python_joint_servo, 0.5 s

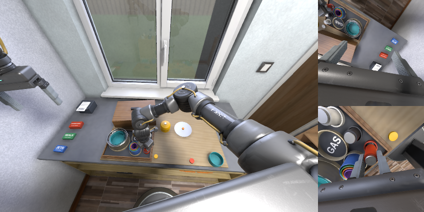R joints 78 -3 -113 88 -67 -11 53, 426 4 96, 0 0 -100, -78 -63 0, 28. L joints 146 37 -130 108 -76 39 150, 470 330 521, 0 0 -100, 0 100 0, 110. Torso joints 841. Base. Camera 129 -18 777, 68 -15 -72, -22 -98 0
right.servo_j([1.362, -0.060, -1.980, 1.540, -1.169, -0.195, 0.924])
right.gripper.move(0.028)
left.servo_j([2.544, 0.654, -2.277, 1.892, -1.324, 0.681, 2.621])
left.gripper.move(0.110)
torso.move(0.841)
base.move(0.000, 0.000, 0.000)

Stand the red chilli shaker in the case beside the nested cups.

right.servo_j([1.322, -0.068, -2.003, 1.486, -1.138, -0.212, 0.883])
right.gripper.move(0.000)
